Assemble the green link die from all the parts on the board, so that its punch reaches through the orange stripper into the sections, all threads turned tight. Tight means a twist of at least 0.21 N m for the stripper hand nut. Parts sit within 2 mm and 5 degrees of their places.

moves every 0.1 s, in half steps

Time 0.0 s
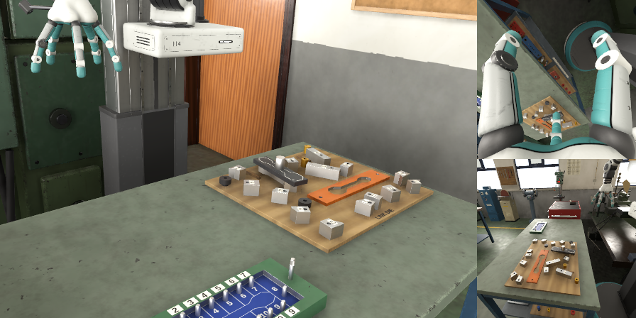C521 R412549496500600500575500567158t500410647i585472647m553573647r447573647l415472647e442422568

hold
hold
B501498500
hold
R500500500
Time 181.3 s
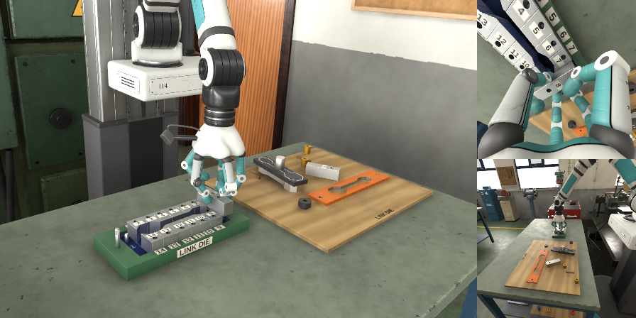C521 R495602445499600496575503566022t500481647i526492608m511515647r490515647l475491608e468465512

R496506500
R497506501
R499506502
R499506502
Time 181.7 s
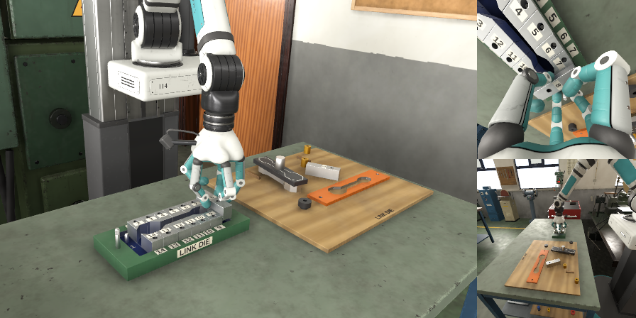C521 R494604445499600496575503566022t500481647i526492608m511515647r490515647l475491608e468466511

R499506502
R500506500
R498504499
R497504501
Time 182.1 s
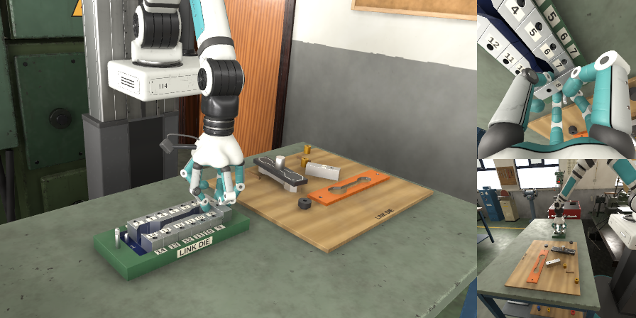C521 R494607445499600496575503566022t500481647i526492608m511515647r490515647l475491608e469467509

R499506502
R499504502
hold
hold
Rt500490500m505506500r496506500
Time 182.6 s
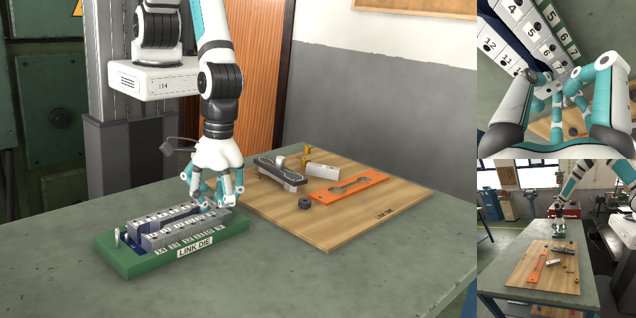C521 R494608445499600496575503566022t500481647i526492608m511515647r490515647l475491608e469467509

Rt500489498
Rt500490497m505506499r495506499
R499502502t500494499m503505500r496505500
Rt500500501m501502500r498502500
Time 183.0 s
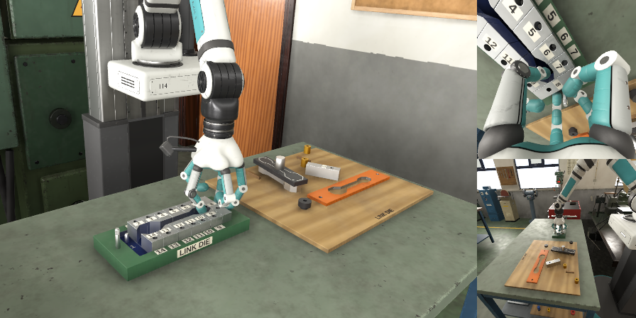C521 R495608445499600496575503566039t500470645i526492608m516521646r486521646l475491608e469468509

Rt500503502r499500501
Rt500504501
hold
R497498501
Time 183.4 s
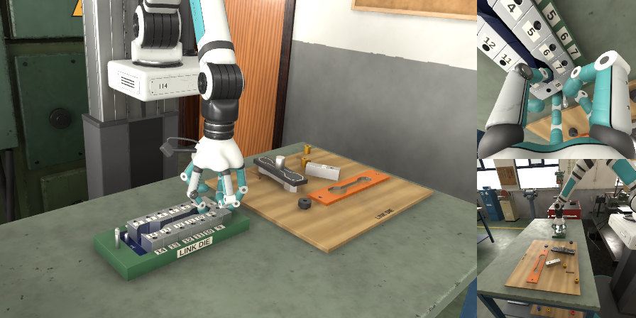C521 R494608445499600496575503566038t500473647i526492608m516522646r485521647l475491608e469468509

hold
hold
R499488502
R499476502500502500500
R499460502
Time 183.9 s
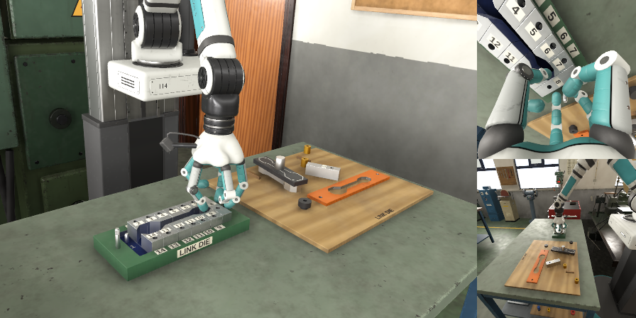C521 R495605445499600496576503565038t500473647i526492608m516522646r485521647l475491608e469466510

R502446505
R515442517500496500500
R532450533500490500500
R552462552502486501500
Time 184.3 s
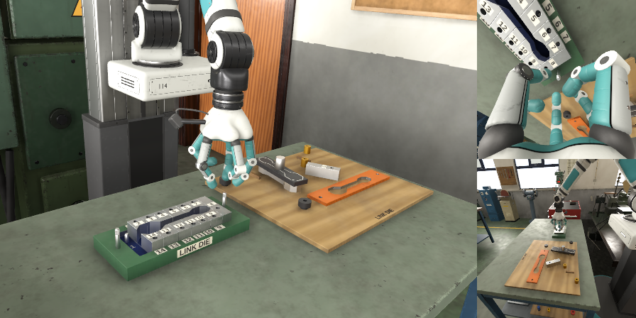C521 R500594450499600495573504569038t500473647i526492608m516522646r485521647l475491608e468460517

R567474567502484501500
R577486575502484501500
R580494579502484501500
R583498578503484499500
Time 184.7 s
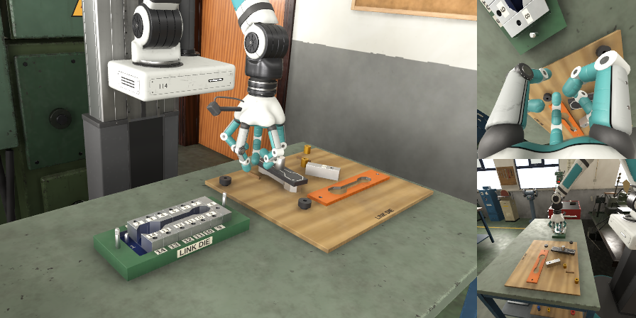C521 R517591467499600496563504577038t500473647i526492608m516522646r485521647l475491608e473457526

R580500579503484499500
R578500578503484499500
R580498579503484499500
R580498579503486497500
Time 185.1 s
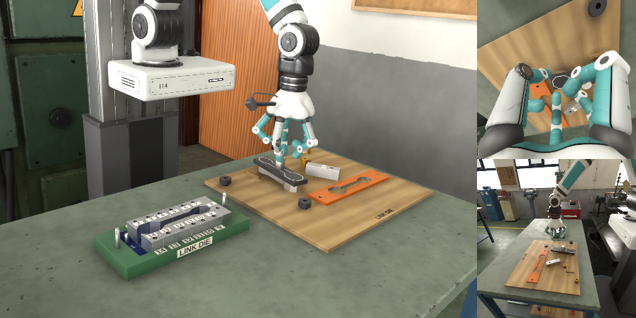C521 R536591484499600498554503584038t500473647i526492608m516522646r485521647l475491608e481457533

R580498579503486497500
R578500578504484500500
R579502576503484499500
R572512571503484499500
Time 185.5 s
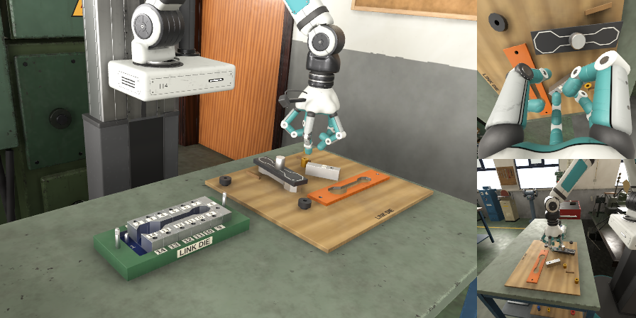C521 R554592502499600499543501590038t500473647i526492608m516522646r485521647l475491608e489459539

R563520563503484499500
R546532545501488498500
R527540529501492498500
R510534513
